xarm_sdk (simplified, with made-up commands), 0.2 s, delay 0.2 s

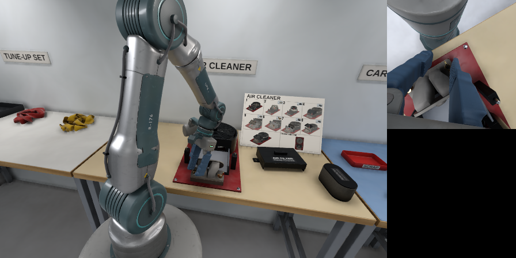R 232 -216 70, -10 33 -94, 96 29 0, 40. Base. Camera -322 -41 536, 85 -27 -45, -29 -96 2
arm.set_servo_cartesian([232.5, -215.6, 70.3, -179.8, -20.1, 106.8])
arm.set_gripper_position(380)
base.move(0.0, 0.0, 0.0)

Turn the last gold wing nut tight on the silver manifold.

arm.set_servo_cartesian([214.8, -214.7, 79.7, -179.9, -19.9, 106.8])
